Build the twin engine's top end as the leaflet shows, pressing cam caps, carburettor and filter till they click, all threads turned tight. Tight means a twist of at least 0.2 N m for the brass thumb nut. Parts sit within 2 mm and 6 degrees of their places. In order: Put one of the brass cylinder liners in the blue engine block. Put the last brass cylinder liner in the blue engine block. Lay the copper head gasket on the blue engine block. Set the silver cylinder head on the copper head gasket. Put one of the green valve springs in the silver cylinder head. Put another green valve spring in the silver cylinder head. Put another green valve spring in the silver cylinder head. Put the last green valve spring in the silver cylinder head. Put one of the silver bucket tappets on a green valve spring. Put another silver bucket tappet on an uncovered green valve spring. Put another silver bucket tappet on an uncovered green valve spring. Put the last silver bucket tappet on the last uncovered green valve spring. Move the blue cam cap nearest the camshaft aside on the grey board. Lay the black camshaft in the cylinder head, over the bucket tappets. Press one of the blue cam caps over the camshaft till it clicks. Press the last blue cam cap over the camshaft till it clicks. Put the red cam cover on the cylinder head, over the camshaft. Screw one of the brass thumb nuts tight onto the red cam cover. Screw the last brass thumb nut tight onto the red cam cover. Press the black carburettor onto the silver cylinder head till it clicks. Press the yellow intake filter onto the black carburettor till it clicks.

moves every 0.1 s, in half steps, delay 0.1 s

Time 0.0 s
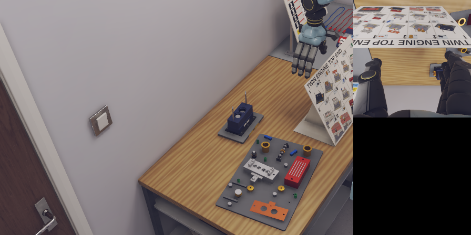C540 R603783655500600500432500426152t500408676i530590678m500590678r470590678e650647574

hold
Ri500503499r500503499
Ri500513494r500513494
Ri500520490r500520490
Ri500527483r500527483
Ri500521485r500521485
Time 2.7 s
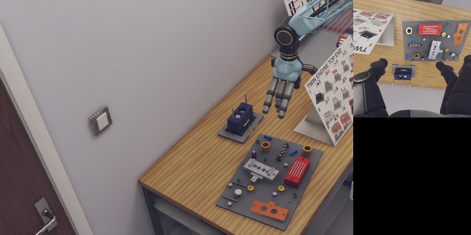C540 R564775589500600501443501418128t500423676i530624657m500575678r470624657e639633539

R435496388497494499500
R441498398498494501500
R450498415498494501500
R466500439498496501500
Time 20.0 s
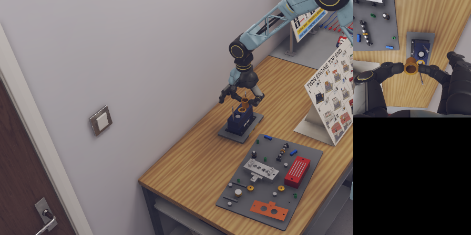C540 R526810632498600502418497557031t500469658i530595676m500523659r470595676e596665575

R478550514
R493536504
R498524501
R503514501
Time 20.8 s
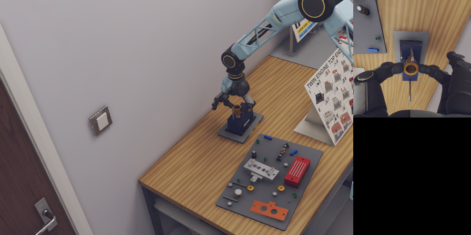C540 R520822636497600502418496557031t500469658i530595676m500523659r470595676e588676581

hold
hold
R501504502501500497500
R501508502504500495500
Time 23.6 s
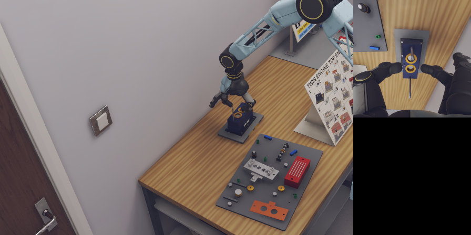C540 R520818636500600505417497556045t500464659i530611668m500532660r470611668e587673577

R508412429498462497500i500505496r500505496
R510442396498452497500i500507494r500505496
R511470372496448497500i500508493r500505496
R512500358496446497500t500501499i500504496r500505496
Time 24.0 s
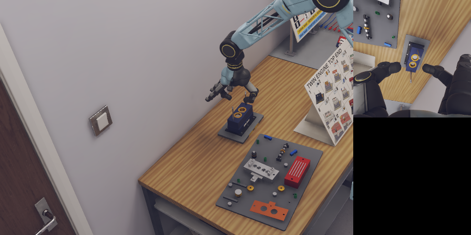C540 R521801624500600505406498535050t500462660i530620661m500535662r470620661e596660568

R514518357496446497500i500502498
R514534357498446497500
R513544360496446497500
R512550362496446497500
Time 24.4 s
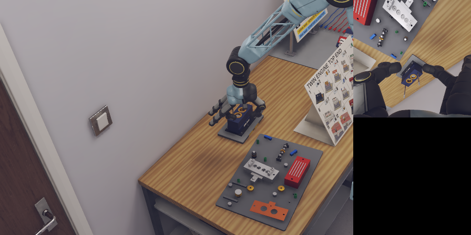C540 R524803595500600504400500498049t500463659i530624657m500535662r470624658e599653559

R514554366496448497500
R513558367496448497500
R513562367496446497500
R512566370497446499500
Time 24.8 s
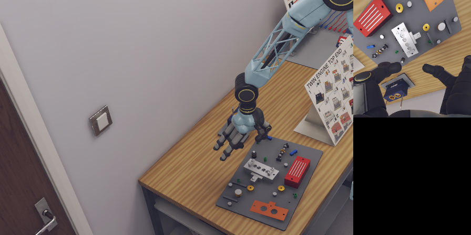C540 R526814568500600503408501461049t500463659i530624657m500535662r470624657e595653553

R513568371496446500500
R513568371496446500500
R513568376497448499500
R511560393498456501500
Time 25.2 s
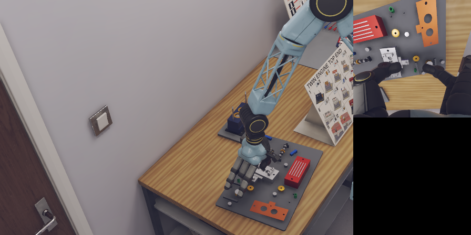C540 R528828542500600501429501430049t500463659i530624657m500535662r470624657e584658548

R509550414498466501500
R506534446498480501500
R504522466
R503512480
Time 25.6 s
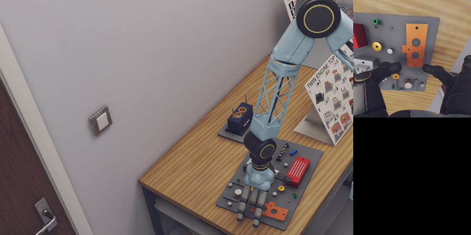C540 R530838524500600500449501414049t500463659i530624657m500535662r470624657e573663539

R501506490
hold
hold
hold
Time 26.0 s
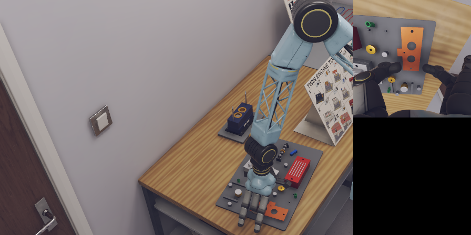C540 R530840521500600500449500414049t500463659i530624657m500535662r470624657e572664536

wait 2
R501510502500498500500
R502520503500496500500
R502532503
R502534503500498500500
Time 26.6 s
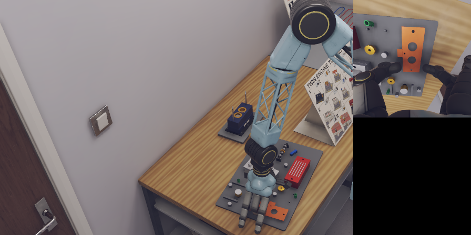C540 R530843522500600500450500413049t500463659i530624657m500535662r470624657e570665537

R502530503
R501520502
R500512500
R500508500
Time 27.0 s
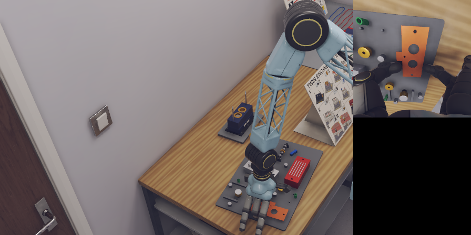C540 R531848522500600500451500413049t500463659i530624657m500535662r470624657e566669536

hold
hold
hold
R500500500
R498502501500498500500
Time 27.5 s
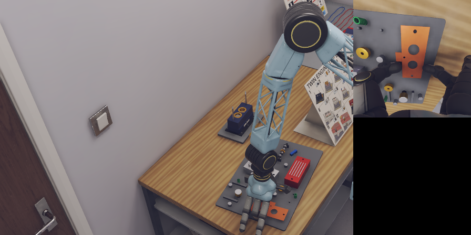C540 R531849522500600500451500413049t500463659i530624657m500535662r470624657e565670535

R498504501
R498504501
R500504500
R500504500
R500504500m500501500
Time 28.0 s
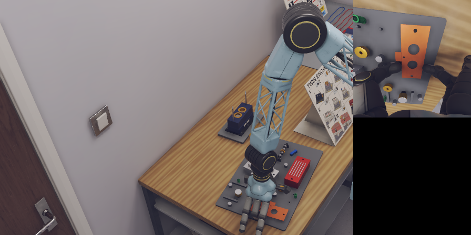C540 R530849522500600500452500412048t500463659i530624657m500535661r470624657e564671535

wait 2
R500506500t500503499
R500508500t500507499
R500508500t500510499
R500508500t500502500m500499500
Rt500499500i500498502m500493498r500498502
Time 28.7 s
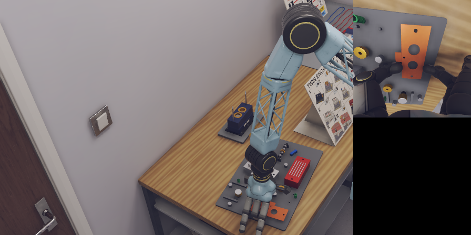C540 R530850522500600500452500412046t500466658i530624657m500536660r470624657e564671535

Ri500495504r500496503
Rm500493499r500496503
Ri500496503m500495500r500496503
Rt500501501i500495504r500495504
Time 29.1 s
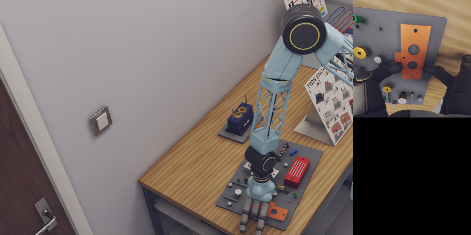C540 R530850522500600500452500413046t500465657i530620661m500534659r470620660e564671534

hold
hold
Rt500501500i500500499m500498500r500499500
R501504502t500500499i500503498m500499500r500502498
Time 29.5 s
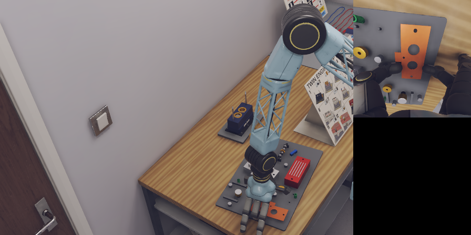C540 R530850522500600500452500413046t500465657i530615664m500534659r470615664e564671534

Rt500499500i500503498m500500501r500503498
R501502502m500501502
Rt500498500m500501503
R500500500m500502503
R500496500m500502504
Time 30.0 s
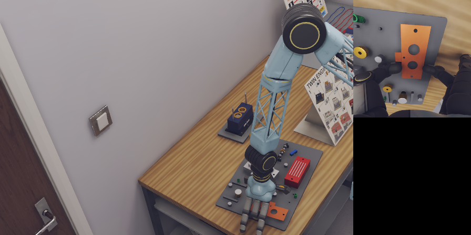C540 R530850522500600500452500412047t500464657i530618662m500535660r470619662e564671535

R500492500
R502486499m500502503
R502478499t500499500
R500472500t500499502i500503497m500499499r500503497
